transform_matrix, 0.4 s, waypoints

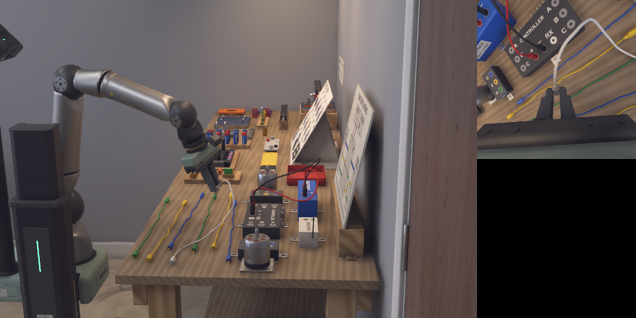R -40 -468 117, 15 -34 -93, -81 49 -31, 10. Base. Camera -1801 -705 670, 96 9 -26, 9 -100 -2
matrix: -0.562 -0.814 0.145 -0.040 -0.801 0.492 -0.343 -0.468 0.208 -0.309 -0.928 0.117; gripper: 0.010
base: 0.000 0.000 0.000

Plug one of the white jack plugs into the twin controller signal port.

matrix: -0.227 -0.973 0.035 -0.075 -0.810 0.169 -0.562 -0.524 0.541 -0.156 -0.827 0.107; gripper: 0.000
